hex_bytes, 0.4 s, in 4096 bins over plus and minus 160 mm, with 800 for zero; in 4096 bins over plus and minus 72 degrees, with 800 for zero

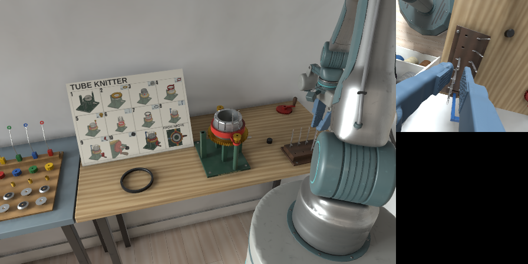R 398 588 820, -1 100 -1, -25 1 97, 17. Base. Camera 727, -2 60 80, 100 3 0

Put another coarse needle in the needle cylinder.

7F87CEA347FB800806CF9800800800
